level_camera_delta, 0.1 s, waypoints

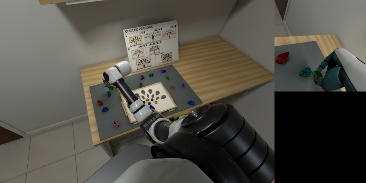R -165 631 510, 0 100 1, -84 -1 54, 3, tips 15 35 124, 16 61 126, 7 44 69, -10 41 61, -21 40 56. Base. Head -40 52. Camera 700, 1 80 60, 100 -1 0

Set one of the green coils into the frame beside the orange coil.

R554497470499540500497t500505499i501494498m500500500r500499500l500500500 B500500500 E502500
